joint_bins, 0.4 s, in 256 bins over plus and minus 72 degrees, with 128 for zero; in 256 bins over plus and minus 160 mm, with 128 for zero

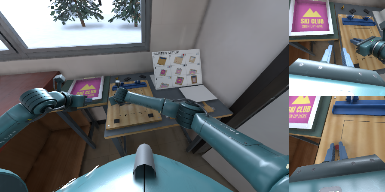R joints 64 -9 -82 60 -147 55 46, 571 180 38, 57 35 -74, 52 -85 0, 14. L joints 11 60 -10 133 -139 74 38, 462 298 152, 72 -7 -70, -9 -100 1, 31. Torso joints 373. Base. Head 0 43. Camera 112 0 506, 73 0 -68, 0 -100 0

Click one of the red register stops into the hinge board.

128 128 128 128 128 128 128 68 128 128 128 128 128 128 128 71 128 128 128 128 128 128
